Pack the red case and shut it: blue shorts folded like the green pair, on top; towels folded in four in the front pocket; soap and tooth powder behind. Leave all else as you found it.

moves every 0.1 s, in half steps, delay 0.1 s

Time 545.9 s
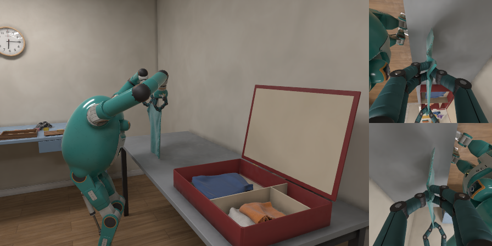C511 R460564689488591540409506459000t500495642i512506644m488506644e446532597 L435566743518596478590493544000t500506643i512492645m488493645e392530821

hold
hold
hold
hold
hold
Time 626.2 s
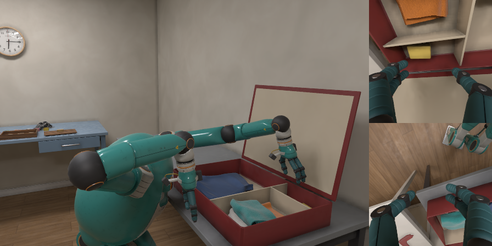C511 R509618456514599503487499599061t500460645i512539647m488539646e444565405 L616613526530595504477503597087t500552646i512448647m488448647e558581582

Lt500501500i500498500m500499500
L502502501500500500500t500501500i500498500m500499500
L501500498
hold
hold
hold
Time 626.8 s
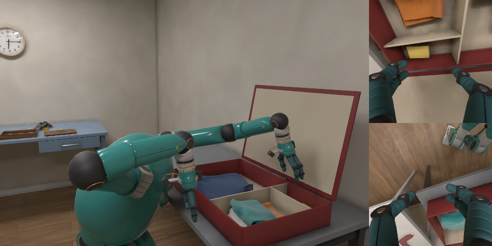C511 R509618456514599503487499599061t500460645i512539647m488539646e444565405 L616613526530595505477502597089t500553646i512447647m488447647e558581582

L501500498
hold
hold
hold
L479498529500508500500i500501500
L460494558502516501500t500499500
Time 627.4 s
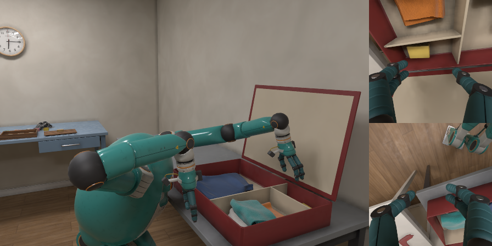C511 R509618456514599503487499599061t500460645i512539647m488539646e444565405 L614613528530595504480502598089t500553646i512447647m488447647e559581585

L454492573503518499500t500495500i500503500m500503500
L450494571502518501500t500499500i500502500m500502500e491494601
L451494569502518501500t500495500i500504500m500504500e481478602
L451492569502518501500t500501500i500501500m500501500e475478596
L450494571503518502500t500498500i500504500m500503500e475490585
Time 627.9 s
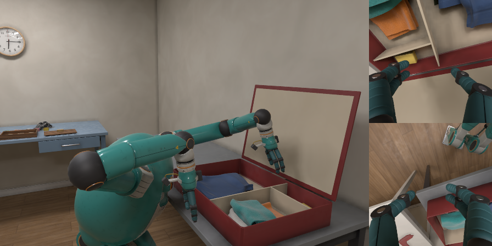C511 R509618456514599503487499599061t500460645i512539647m488539646e444565405 L602611547532595500497501600082t500550646i512451647m488450647e556579612

L450496571502518504500t500503500i500501500m500500499e472500581
L451494569501518503500t500501499i500499500m500500499e467496578
L452492567502518501500i500499500m500501500e462498579
L451494569503518502500t500499500m500500501
L453494570503518502500i500501500m500502500
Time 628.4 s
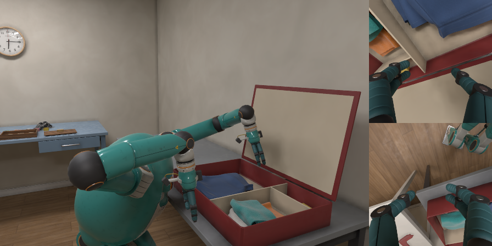C511 R509617456514599503487499599061t500460645i512539647m488539646e444564405 L589609565531595497514499599083t500551645i512451647m488451646e547579633

L454494568501518503500t500498500m500501500
L454494568501518503500t500499500
L459496576500520500500t500495500i500504500m500503500
L467498582498522496500t500498500i500502500m500501500
L472500585497522498500t500496500i500504500m500505500
